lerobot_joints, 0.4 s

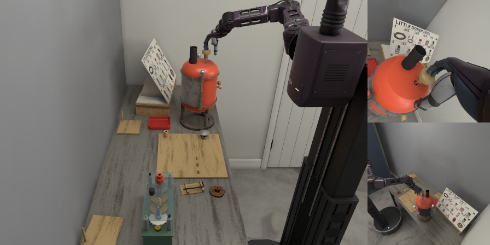R joints 69 109 -84 95 60 -53 64, 300 -636 446, 2 -4 -100, 47 -88 4, 63, tips 12 2 105, 20 77 105, 5 77 104, -8 34 55, -18 32 50. Torso joints 920. Base. Camera 552 928 983, -7 -85 -52, -100 6 3
{"j1.pos": 69.3, "j2.pos": 108.8, "j3.pos": -83.8, "j4.pos": 95.2, "j5.pos": 59.6, "j6.pos": -53.3, "j7.pos": 63.9, "grip.pos": 78, "thumb_x.pos": 12.4, "thumb_y.pos": 1.6, "thumb_z.pos": 104.8, "index_x.pos": 20.0, "index_y.pos": 77.0, "index_z.pos": 104.8, "middle_x.pos": 5.2, "middle_y.pos": 77.2, "middle_z.pos": 104.1, "ring_x.pos": -8.3, "ring_y.pos": 33.7, "ring_z.pos": 55.4, "little_x.pos": -18.1, "little_y.pos": 32.5, "little_z.pos": 50.0, "t1.pos": 919.9, "forward.pos": 0.0, "left.pos": 0.0, "turn_left.pos": 0.0}

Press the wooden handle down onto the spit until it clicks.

{"j1.pos": 69.3, "j2.pos": 108.8, "j3.pos": -81.7, "j4.pos": 94.5, "j5.pos": 63.1, "j6.pos": -55.9, "j7.pos": 60.5, "grip.pos": 84, "thumb_x.pos": 12.4, "thumb_y.pos": -1.4, "thumb_z.pos": 104.8, "index_x.pos": 19.9, "index_y.pos": 79.5, "index_z.pos": 106.1, "middle_x.pos": 5.1, "middle_y.pos": 79.4, "middle_z.pos": 107.1, "ring_x.pos": -8.3, "ring_y.pos": 33.6, "ring_z.pos": 55.3, "little_x.pos": -17.9, "little_y.pos": 32.4, "little_z.pos": 50.1, "t1.pos": 919.3, "forward.pos": 0.1, "left.pos": -0.1, "turn_left.pos": 0.0}
